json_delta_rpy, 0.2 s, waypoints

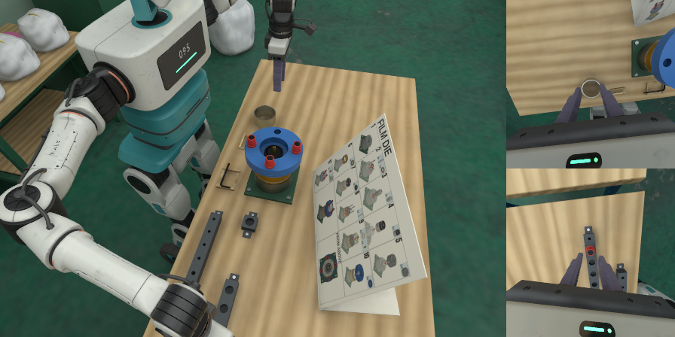R 490 -537 97, 0 1 -100, -100 7 0, 39. L 340 200 187, 0 0 -100, 19 -98 0, 46. Base. Camera 641 -592 824, -28 54 -79, 90 43 -3

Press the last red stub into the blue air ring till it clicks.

{"right": {"position": {"x": 2.3, "y": -3.3, "z": -24.1}, "rotation": {"roll": -0.5, "pitch": -0.3, "yaw": -0.5}}, "left": {"position": {"x": -0.3, "y": -0.3, "z": 0.1}, "rotation": {"roll": 0.1, "pitch": 0.7, "yaw": -0.2}}}
